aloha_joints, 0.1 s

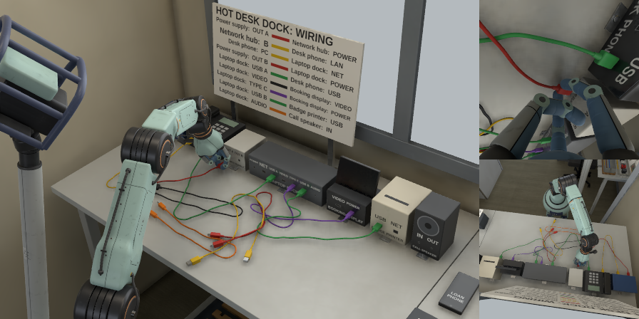R joints -26 29 70 -19 56 41, 614 237 28, 29 -4 -96, 95 -13 29, 19, tips 0 29 102, 12 4 147, -11 4 147. Torso joints 41. Base. Camera -495 -911 1179, 59 56 -58, 65 -75 -7
[-0.459, 0.502, 1.213, -0.325, 0.981, 0.720, 0.14, 0.000, 0.029, 0.102, 0.012, 0.004, 0.147, -0.011, 0.004, 0.147, 0.041, 0.000, 0.000, 0.000]

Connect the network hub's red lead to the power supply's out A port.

[-0.466, 0.470, 1.260, -0.363, 0.925, 0.683, 0.12, 0.000, 0.029, 0.103, -0.010, 0.003, 0.136, 0.010, 0.002, 0.136, 0.041, 0.000, 0.000, 0.000]
